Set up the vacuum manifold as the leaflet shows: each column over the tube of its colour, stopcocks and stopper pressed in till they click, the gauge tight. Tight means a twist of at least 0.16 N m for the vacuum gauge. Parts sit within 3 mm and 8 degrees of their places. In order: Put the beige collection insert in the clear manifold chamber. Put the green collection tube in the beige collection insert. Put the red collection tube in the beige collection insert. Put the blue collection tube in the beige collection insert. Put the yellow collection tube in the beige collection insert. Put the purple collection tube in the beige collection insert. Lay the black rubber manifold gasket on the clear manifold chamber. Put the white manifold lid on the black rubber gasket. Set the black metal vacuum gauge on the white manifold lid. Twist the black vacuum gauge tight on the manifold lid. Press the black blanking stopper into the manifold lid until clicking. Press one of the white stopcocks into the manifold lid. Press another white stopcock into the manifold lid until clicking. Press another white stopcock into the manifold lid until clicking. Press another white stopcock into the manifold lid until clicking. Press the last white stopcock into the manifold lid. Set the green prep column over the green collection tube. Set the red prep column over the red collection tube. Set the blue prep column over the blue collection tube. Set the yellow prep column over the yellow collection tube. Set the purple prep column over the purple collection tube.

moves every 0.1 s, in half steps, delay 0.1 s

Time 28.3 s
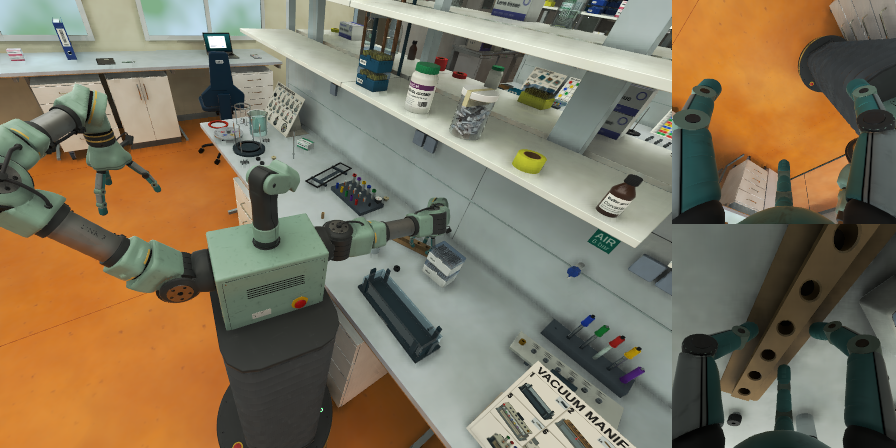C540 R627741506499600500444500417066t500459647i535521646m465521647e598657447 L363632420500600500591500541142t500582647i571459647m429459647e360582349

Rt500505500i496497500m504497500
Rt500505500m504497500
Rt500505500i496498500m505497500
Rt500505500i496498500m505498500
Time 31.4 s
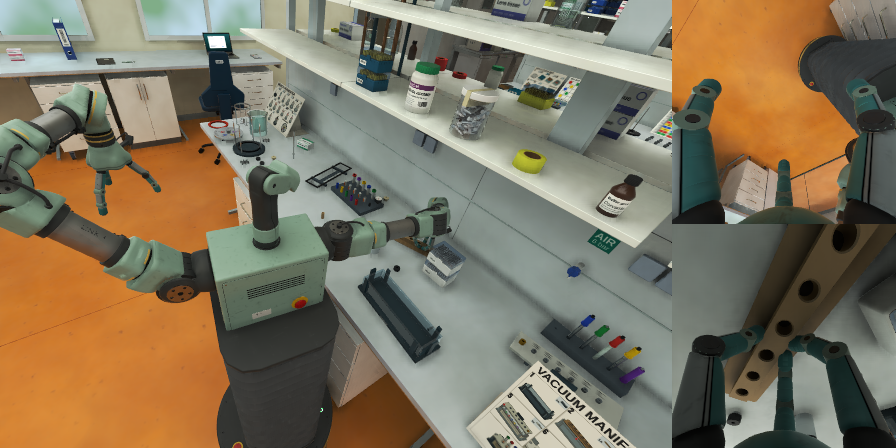C540 R627739506500600500444500417023t500467647i509508645m489508644e599658445 L363632420500600499591500541142t500582647i571459647m429459647e360582349

R501398497
R498378497
R498370497i497490496m502492497
R498370497
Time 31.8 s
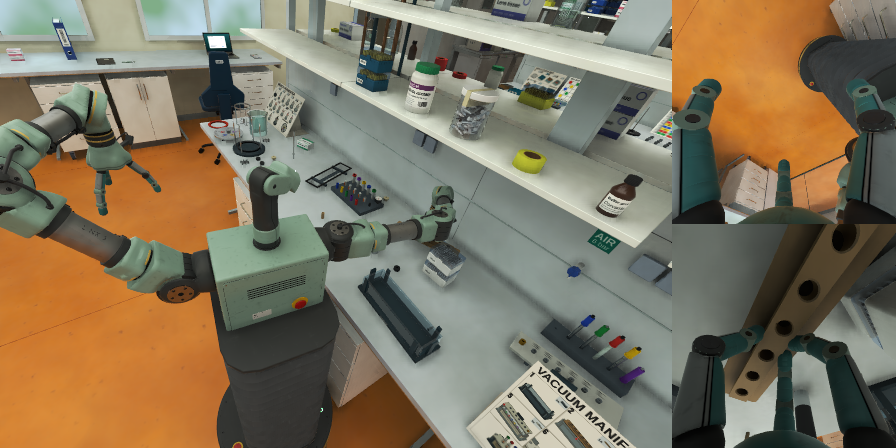C540 R627720506500600500444500417023t500467647i509508645m489508644e600655440 L363632419500600500591500541142t500582647i571459647m429459647e360582349

R502374499499502498500
R517396503499516498500t500514495i498490497m501492498
R532422504500532500500
R547456487500548500500
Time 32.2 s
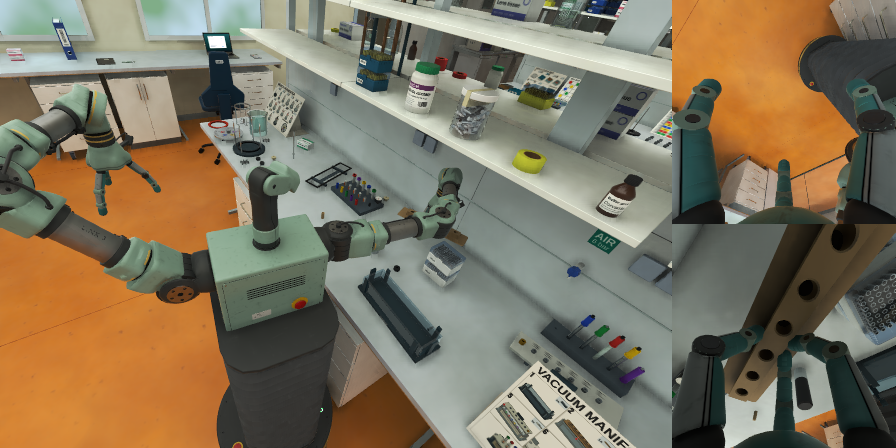C540 R630702506500600500437500422023t500467647i509507645m488507644e599652443 L363632420500600500591500541142t500582647i571459647m429459647e360582350

R554478462500560500500
R559490427499570498500
R563492401500576500500
R562494379500580500500
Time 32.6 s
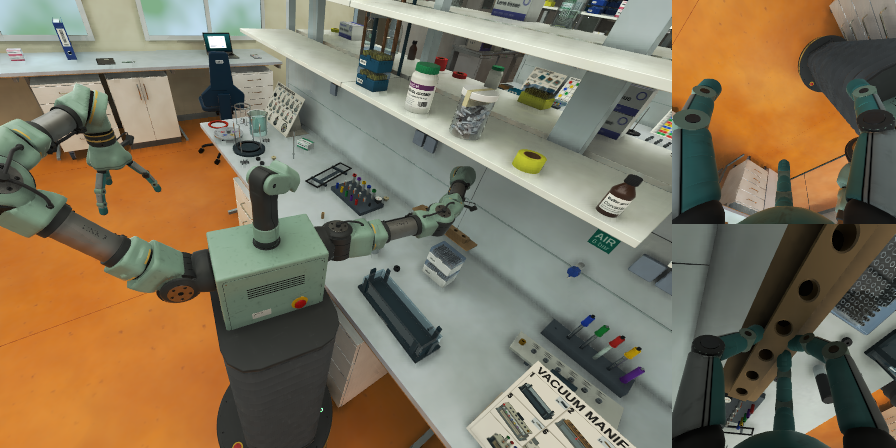C540 R640699497500600500412500453023t500466647i509507645m488507644e601651439 L363632420500600499591500541142t500582647i571459647m429459647e360582349

R560494369500580500500t500515495i499490497m500492498
R556496366499580498500
R553496369499580498500
R550496375500580500500
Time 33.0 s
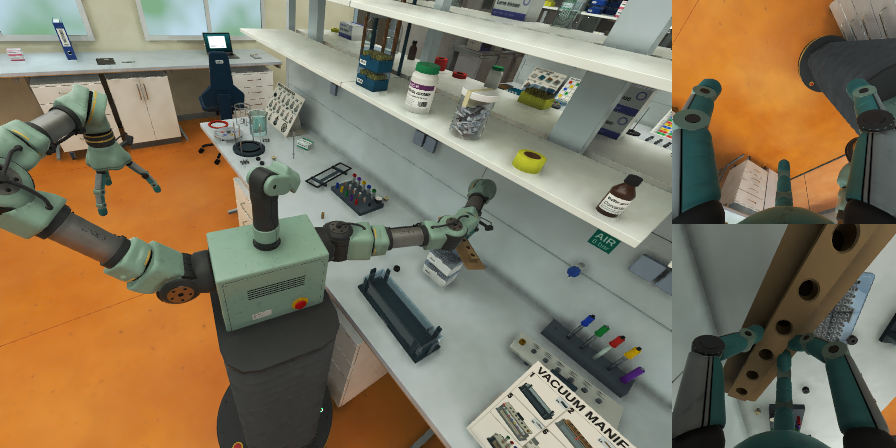C540 R651699474500600500400500501023t500466647i509507645m488507644e605650422 L363632419500600500591500541142t500582647i571459647m429459647e360582350

R546496380500580500500
R544496387500580500500
R538496393499580498500
R534500398499580498500e499496450
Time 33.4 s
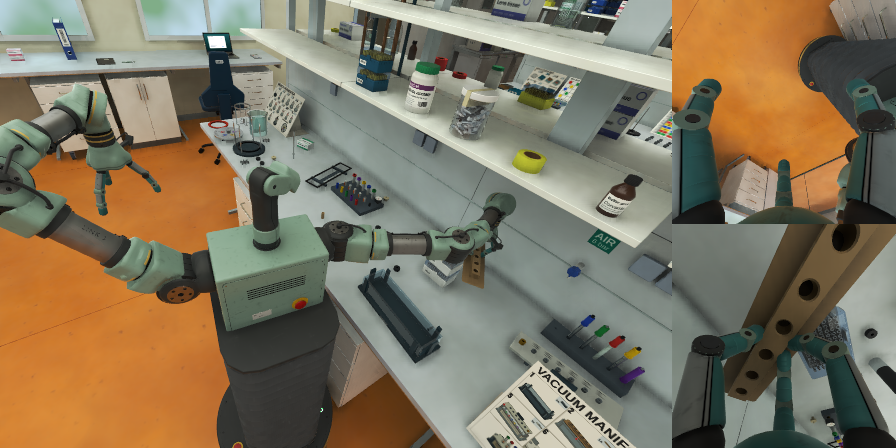C540 R659699454500600500412500548023t500466647i509507645m488507644e605651410 L363632420500600500591500541142t500582647i571459647m429459647e360582350

R532508405500578500500e495498455
R527530416500570500500
R523550431500560500500
R513556455499540498500
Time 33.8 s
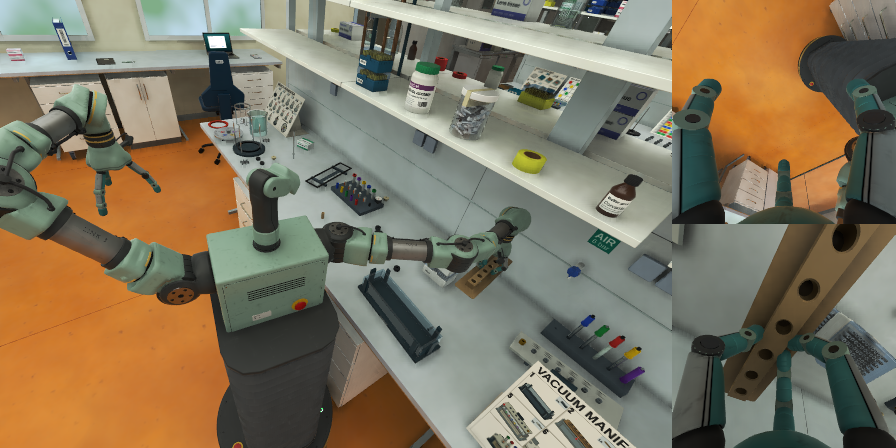C540 R664704439500600500441500581023t500466647i509507645m488507644e605653403 L363632419500600500591500541142t500582647i571459647m429459647e361583350

R507548475499522498500
R502528492
hold
hold
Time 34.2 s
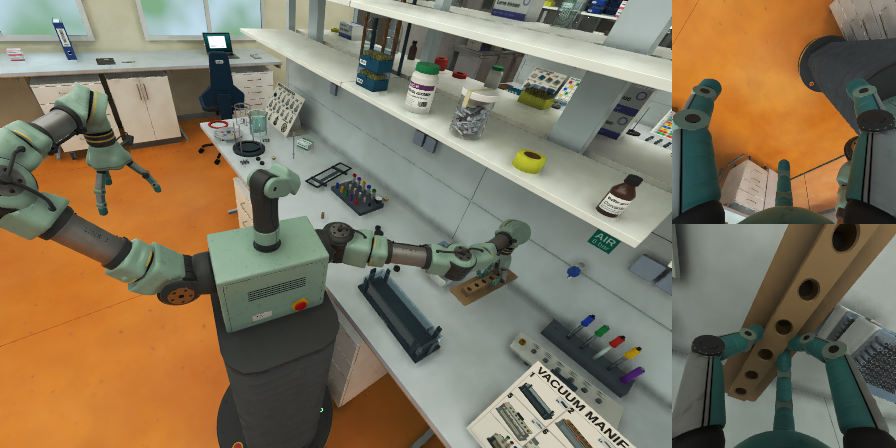C540 R666712436500600499449500586023t500466647i509507645m488507644e605658401 L363632419500600500591500541142t500582647i571459647m429459647e361583350

hold
hold
B501501499
B508506494
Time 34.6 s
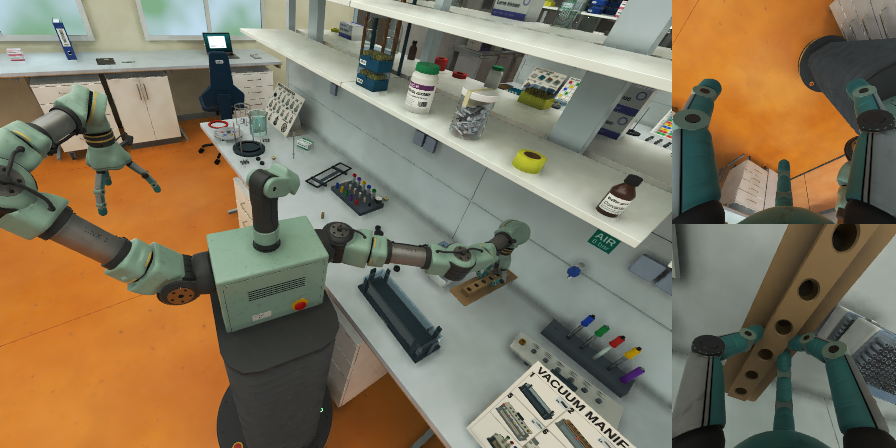C540 R666711436500600499449501586023t500466647i509507645m488507644e605658401 L363632419500600500591500541142t500582647i571459647m429459647e361583350

B519515486
B530523478
B534526476
B530523479
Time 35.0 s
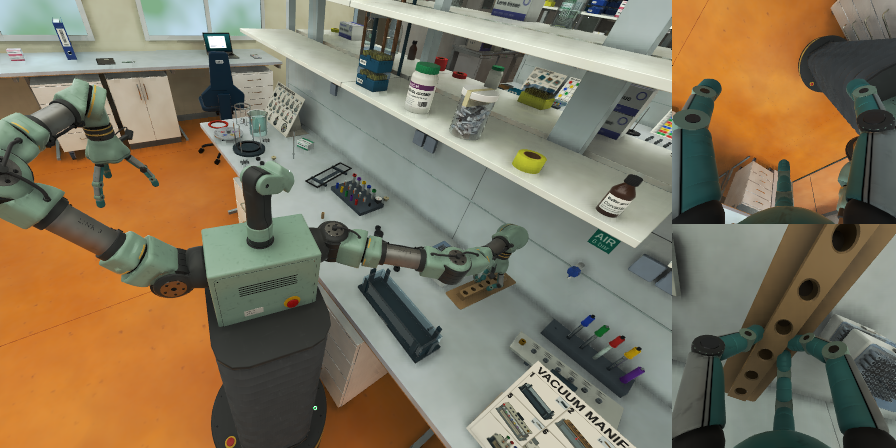C540 R657711431500600500454500589023t500466647i509507645m488507644e594657399 L354632431500600500593500536142t500582647i571459647m429459647e347583362

R494496502500500500500 B518514487
B510506493
B514505490
B526509481
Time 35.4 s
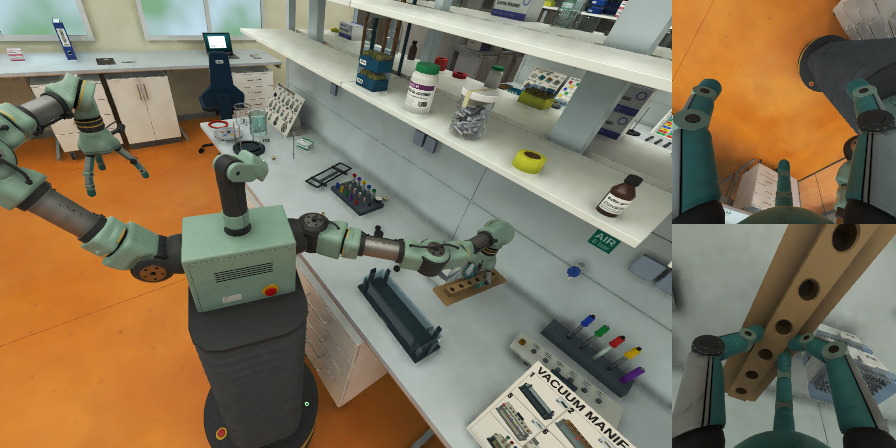C540 R651711429500600500457500590023t500466647i509507645m488507644e588658401 L349631439500600500594500533142t500582647i571459647m429459647e341583370

B539513472
B549516467
B555518465
B554519465
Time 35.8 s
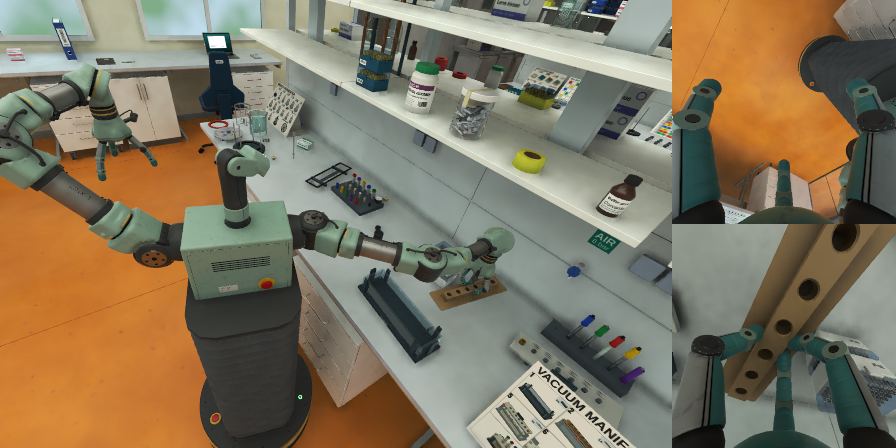C540 R642711428500600499465501594023t500466647i509507645m488507644e576657403 L341632465500600500597500524142t500582647i571459647m429459647e327583398

B548517468
B537512475
B523507484
B510503492
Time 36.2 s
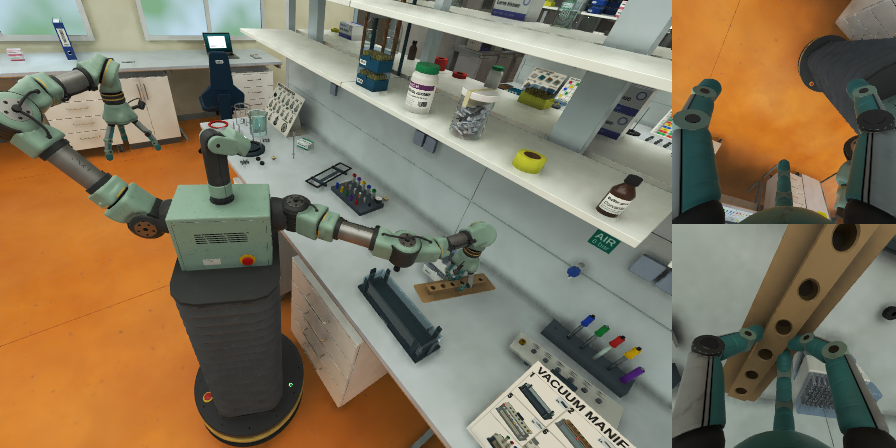C540 R633711428500600499472501596023t500466647i509507645m488507644e567658408 L336632488500600499599500517142t500582647i571459647m429459647e318583419

B509506492
B518514485
B531523475
B541529467
